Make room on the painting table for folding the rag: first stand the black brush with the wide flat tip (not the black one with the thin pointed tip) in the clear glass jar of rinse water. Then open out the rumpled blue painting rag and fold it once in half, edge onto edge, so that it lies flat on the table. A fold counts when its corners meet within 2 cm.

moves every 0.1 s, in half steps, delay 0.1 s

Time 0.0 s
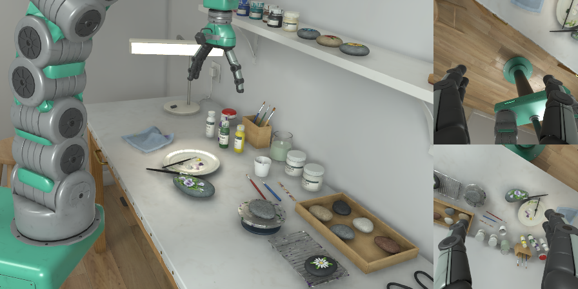C524 R505581536500600500418500558126t500425646i512574647m488574647e472495484 L387574591500600500582500442126t500575645i512426647m488426647e354493538

hold
R491512508500510500500t500506500i500494500m500494500
R475532520500524500500t500512500i500489500m500489500
R464548529500534500500i500489500m500489500
R460552534502538499500t500510499i500490499m500490499
R457552534500540500500t500507500i500489500m500489500
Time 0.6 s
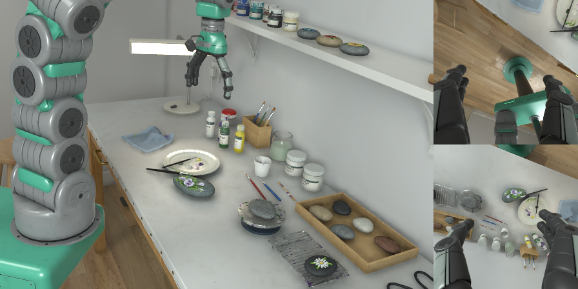C524 R500588540500600499430501571109t500436646i512563647m488563647e470496488 L387574591500600500582500442126t500575645i512426647m488426647e354493538

R458552535502540499500t500506500i500489500m500489500
R459554533500540500500t500505500i500488500m500488500
R460554534502540499500t500506500i500489500m500489500
R460552534502540499500t500507500i500489500m500489500
R460552534502538499500t500508500i500488500m500488500
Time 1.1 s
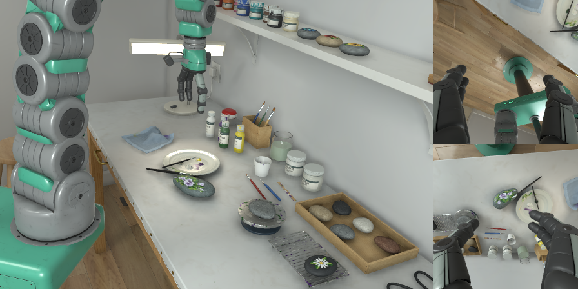C524 R489601549501600499460501591084t500445646i512546647m488546647e463499500 L387574591500600500582500442126t500575645i512426647m488426647e354493538

R457554534501538502500t500509500i500488500m500488500
R458554535503540501500t500509500i500488500m500488500
R458552535502540499500t500509500i500488500m500488500
R459550533502540499500t500508500i500488500m500488500
R460552534502538499500t500511500i500487500m500487500
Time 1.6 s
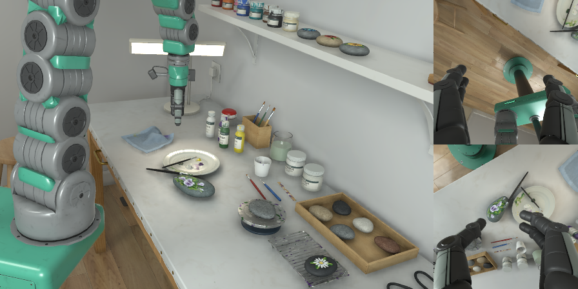C524 R479615558502600499494501600055t500458646i512530647m488530647e455504514 L387574591500600500582500442126t500575645i512426647m488426647e354493538

R459554533501538502500t500512500i500488500m500488500
R459554533501538502500t500512500i500494500m500494500
R459552533502540499500t500513500i500495500m500495500
R457552534502540499500t500513500
R460552534502540499500t500504499i500495499m500495499
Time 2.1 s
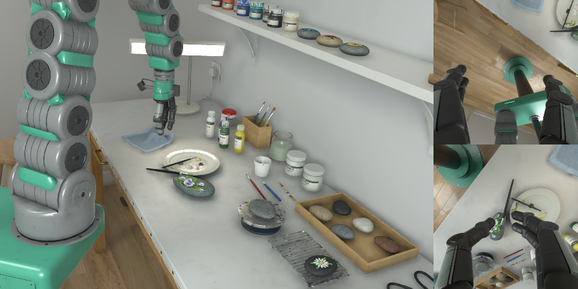C524 R468629567502600499529501596025t500475646i512517647m488517647e446512528 L387574591500600500582500442126t500575645i512426647m488426647e354493538

R463562532502536499500t500511495i500489496m500489496
R467576527500530500500t500502499i500499499m500499499
R478578518501520502500t500503501i500503501m500503501
R490570511i500506502m500506502
R498550501
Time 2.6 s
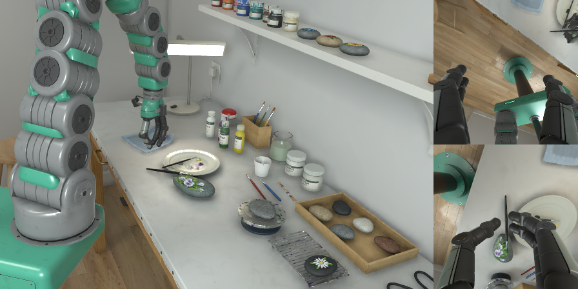C524 R461647574502600499553500585014t500483645i512514646m488514646e440524542 L387574591500600500582500442126t500575645i512426647m488426647e354493538

R499526498
R500506500502500499500
hold
hold
R500504500
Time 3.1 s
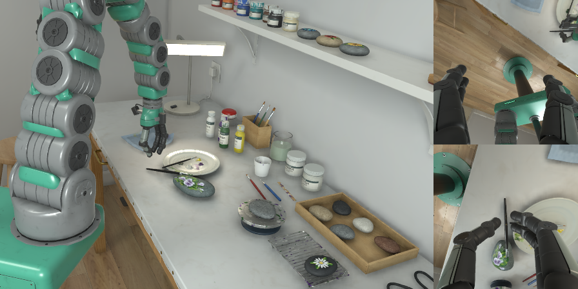C524 R460652574502600499553500585016t500483646i512516647m488516647e441529545 L387574591500600500582500442126t500575645i512426647m488426647e354493538

R499526498
R498550497
R498560497
R499554498
R500544500
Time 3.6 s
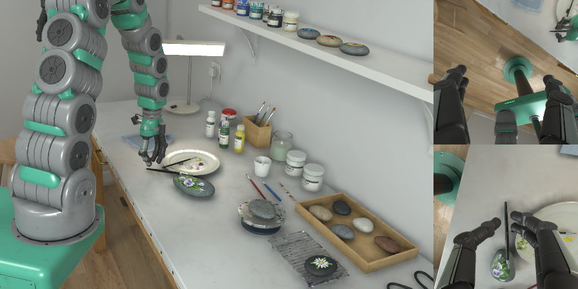C524 R460663573502600499553500585016t500483646i512516647m488516647e444536550 L387574591500600500582500442126t500575645i512426647m488426647e354493538

R499532498
R500516500
hold
hold
R501502502500500500500t500505500i500495500m500495500
hold
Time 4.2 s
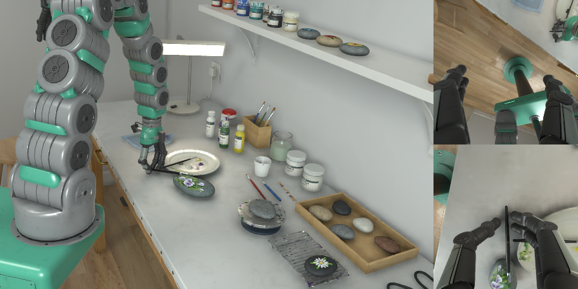C524 R460667573502600499553500585015t500483646i512516646m488516647e445539551 L387574591500600500582500442126t500575645i512426647m488426647e354493538

Rt500505500m500495500
R502500499t500505500i500495500m500495500
Rt500505500i500495500m500495500
Rt500505500i500495500m500495500
R501502502t500501500i500499500m500498500
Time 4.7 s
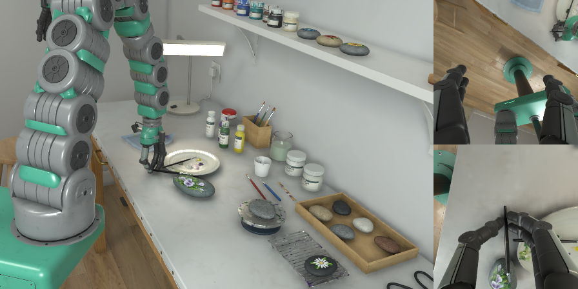C524 R460666573501600499553500585003t500490646i512509647m488510648e445539551 L387574591500600500582500442126t500575645i512426647m488426647e354493538

Rt500506497i500497498m500495497
R500502500t500511495i500493497m500492496
Rt500514493i500491496m500489495
Ri500491496
hold
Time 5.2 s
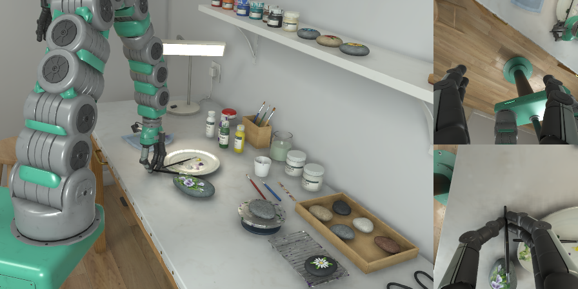C524 R460666573502600499553500585001t500491645i512508646m488509647e445539551 L387574591500600500582500442126t500575645i512426647m488426647e354493538

Ri500491496
Rm500489495
hold
R501490502 L506508506500496500500t500494500i500506500m500506500
R502474503503502501500 L514524515500488500500t500489500i500511500m500511500
R505456508508504502500 L523538526500480500500t500488500i500512500m500512500
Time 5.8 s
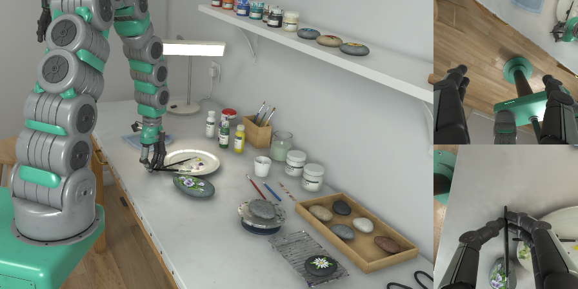C524 R460665573502600499553500585000t500491645i512508646m488509647e445539551 L387575592500600500583500444126t500572646i512429647m488429647e354494538

R514440515512506504500 L529548531500474500500t500490500i500511500m500511500
R530432529519508507500 L530552533500472500500t500493500i500511500m500511500
R548434548527512509500 L530552533502472499500t500494500i500511500m500511500
R564436557530516510500 L531550535502474499500t500495500i500511500m500511500
R569438558532516510500 L533550534500474500500t500494500i500511500m500511500
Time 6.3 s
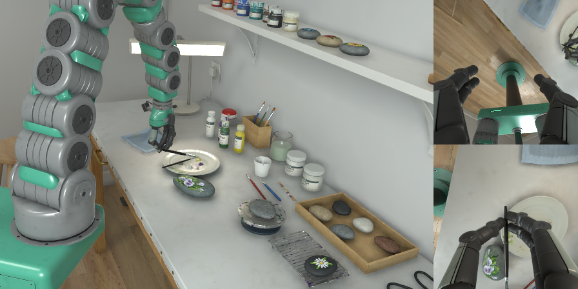C524 R467650581497599516559489580000t500491645i512508646m488509647e453528541 L395588600500600500593500464094t500558646i512447647m488447647e362501547

R573438556534516509500 L531552535500472500500t500493500i500511500m500511500
R574436555534516509500 L531550535502472499500t500492500i500511500m500511500
R576436554534516509500 L531552535502472499500t500491500i500512500m500512500
R574436551535516511500 L531552535503472501500t500491500i500512500m500512500
R573440546535516511500 L530550533503472501500t500491500i500512500m500512500
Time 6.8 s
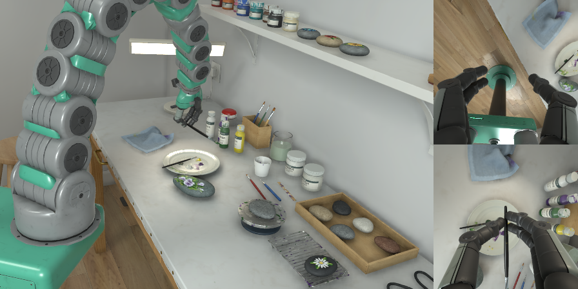C524 R486633597493589544571474565000t500491645i512508646m488509647e475524527 L403601609500600499599500488067t500547646i512463647m488463647e370511557

R576442542535516511500 L532552532500472500500t500492500i500512500m500512500
R579448543534516509500 L532554532500474500500t500490500i500512500m500512500
R580454542534516509500 L530550533502474499500t500488500i500506500m500506500
R581462539537516510500 L530552533502472499500t500488500i500505500m500505500
R580470535537516510500 L530554533500472500500t500487500
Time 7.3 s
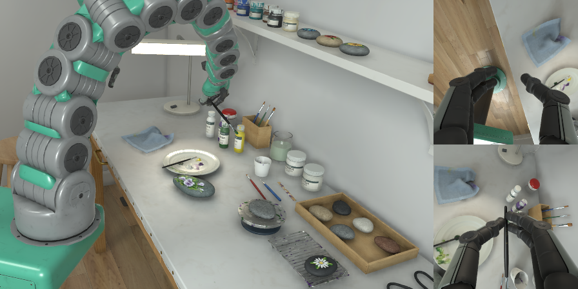C524 R506619608493572569582465545000t500491645i512508646m488509647e494529513 L411614617499600499599501513038t500533646i512478647m488478647e378523567

R582472534536516508500 L531552535500472500500t500496499i500505499m500505499
R583474531534518509500 L531552535502472499500t500489496i500510497m500510497
R582478529535518511500e534580474 L530552533502472499500t500498499i500501499m500501499
R582480527537518510500e525576487 L530552533502474499500t500491498i500504499m500504499
R579484524536516508500e521566499 L531552535500474500500t500500502i500495502m500495502
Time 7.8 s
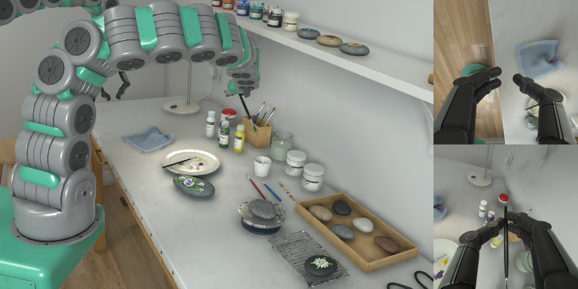C524 R528611617499547588591463521000t500491645i512508646m488509646e507548503 L419628626499600499593501537019t500521644i512484645m488484645e384536577

R579484521534516509500e518554510 L530550533500474500500i500496501m500496501
R578486520534516509500e519548519 L530550533502472499500
R582484518534518509500e518548524 L530548533502474499500
R576488516534516509500e513552529 L528546530502476499500
R568488514531516509500e509548530 L523538526502480499500
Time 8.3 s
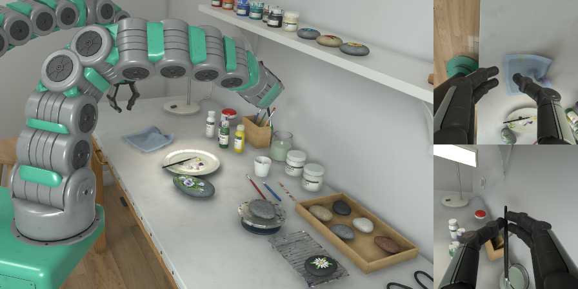C524 R548607622509520598595469498000t500491645i512508646m488509646e512561507 L427641635499600499582502557023t500521646i512480646m488480646e390553586

R553492509525512506500e509538525 L515528517500486500500
R529494505e507520515 L510516508500492500500
R509500504506502501500e504508507
R501502502503502501500
hold
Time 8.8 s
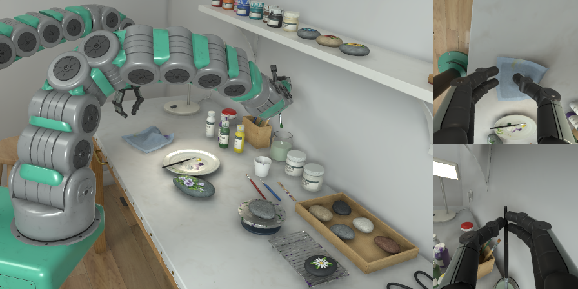C524 R558606624515507599596473488000t500491645i512508646m488509646e514568512 L430645638499600499576501565024t500521646i512480646m488480646e392561590

L500500500
hold
R500512500502498499500
R500534500502492496500e520520513
R502556499503488493500e533530519
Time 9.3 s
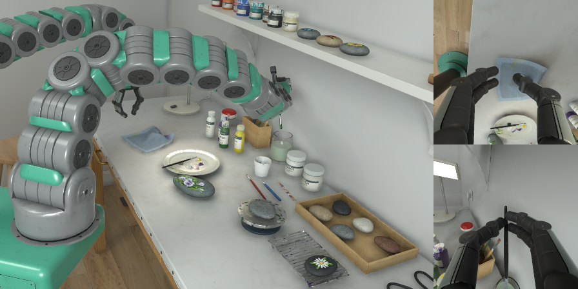C524 R558607624514506599595473488000t500491645i512508646m488509646e514569512 L430645638499600499576501565024t500521646i512480646m488480646e392561590

R503566498503488493500e538538523
R505570497503490493500e532546520 L500500500
R507566493
R506564491499496498500 L500500500
R506554494496498498500
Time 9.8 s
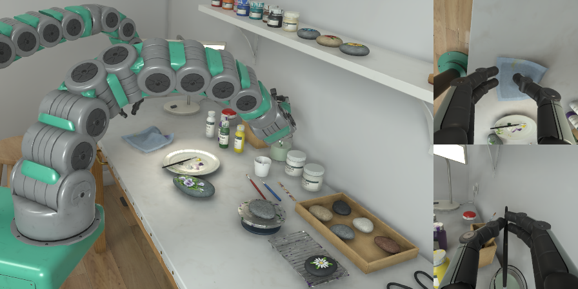C524 R559624623507503600595469495000t500492645i512506645m488509646e522579517 L430645638499600499576501565024t500521646i512480646m488480646e392561590

R503548493
R501536494
R502524496 L500500500
Ri500494498m500489495
hold
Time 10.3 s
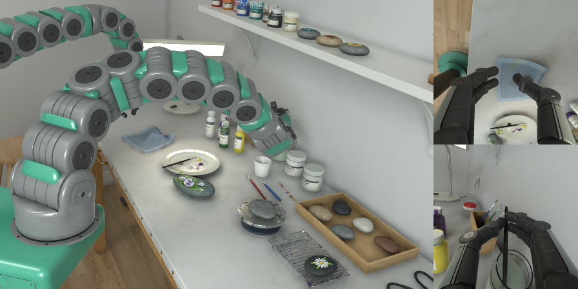C524 R560634622506505600595468496000t500492645i512506645m488509646e522587519 L429645638499600499576501565024t500521646i512480646m488480646e392561590

hold
hold
hold
R500500500499498498500t500506498i500497499m500494498
Rt500501500i500499500m500499500
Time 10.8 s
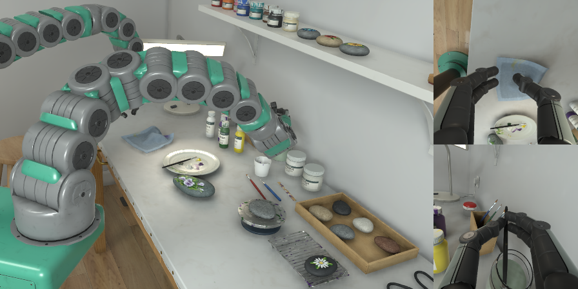C524 R560634622506505600595468496000t500492645i512506646m488509646e522587519 L429645638499600499576501565024t500521646i512480646m488480646e392561590

Rt500499500i500501500m500501500
Rt500499500i500502500m500502500
Rt500498499i500503500m500502499
Rt500497499i500504500m500502499
Rt500492500i500509501m500507500
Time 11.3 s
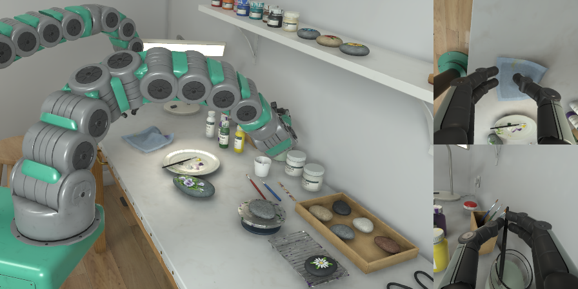C524 R560634622505505600594467497003t500490645i512508646m488511647e523587519 L429645638499600499576501565024t500521646i512480646m488480646e392561590

Rt500490500i500511500m500509500
Rt500492501i500509501
hold
hold
hold
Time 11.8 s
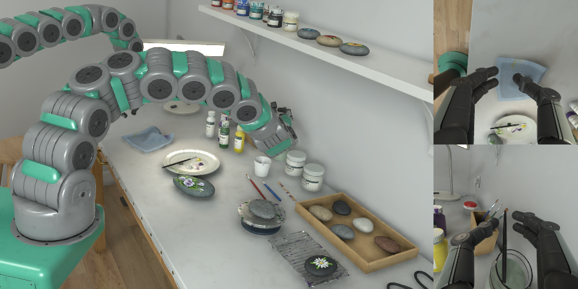C524 R560634622505505600594467497023t500480646i512519647m488520646e523587519 L429645638499600499576501565024t500521646i512480646m488480646e392561590

Ri500501500
hold
R499500491
R499500475
R498490459
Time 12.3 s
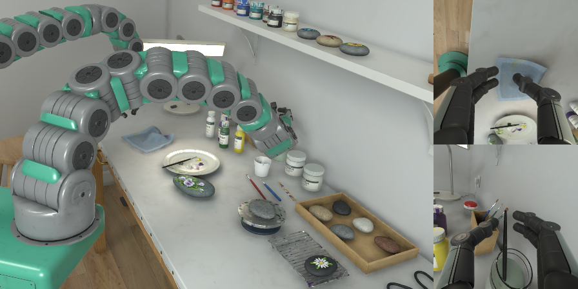C524 R559634620505505600594467497024t500479646i512520647m488520646e523587519 L429645638499600499576501565024t500521646i512480646m488480646e392561590

R498470447
R488456451495502503500e512442432
R472456466483504506500e503416440
R453468485471504506500
R443484495463504509500 L500500500
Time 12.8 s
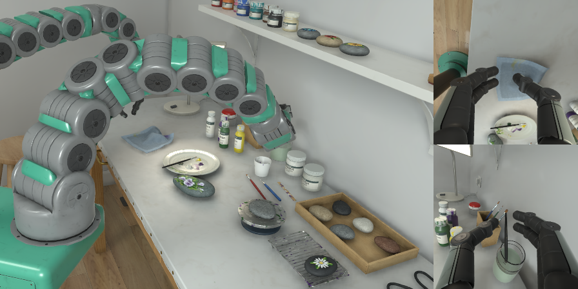C524 R554625610508515599595470497024t500479646i512520647m488520646e523572502 L429645638499600499576501565024t500521646i512480646m488480646e392561590

R441498499461504510500
R437502501460506511500
R440504502459506509500 L500500500
R437502504460506508500
R443506503461506510500
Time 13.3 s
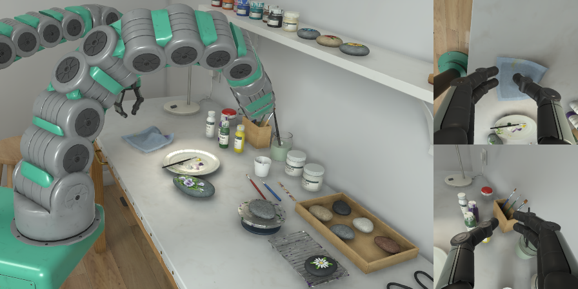C524 R540626610510545589597477501024t500479646i512520647m488520646e515555504 L430645638499600499576501565024t500521646i512480646m488480646e392561590

R448502504466506509500
R448502504468504508500e426422581
R451504505469504507500e420438580
R455504504469504507500e416450581
R455504504472506508500e410462579
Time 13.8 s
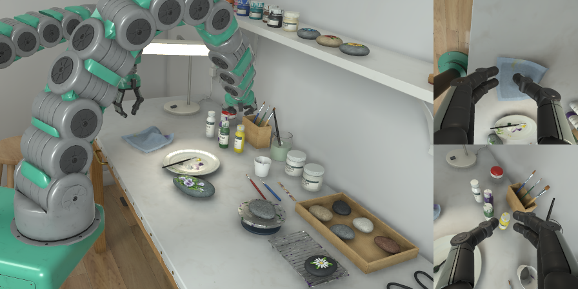C524 R527627610510568572599483501024t500479646i512520647m488520646e498535521 L429645638499600499576501565024t500521646i512480646m488480646e392561590

R453506503472506508500e407476574
R453506503470506509500e412486567
R439508505466502507500e418494561
R428512505465496505500e418502558
R415522503466488502500e419512552
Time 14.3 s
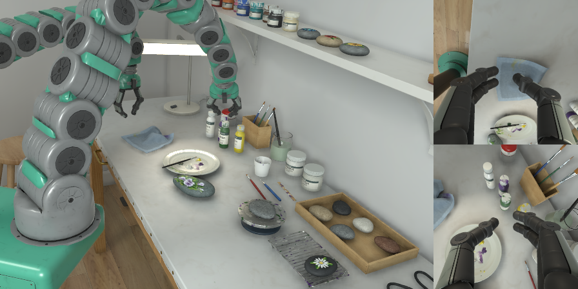C524 R513630610508586551599489502024t500479646i512520647m488520646e475529539 L429645638499600499576501565024t500521646i512480646m488480646e392561590

R409530505470478497500
R406534504475472494500
R406538504478468495500
R408536503480466494500
R406536504481466495500
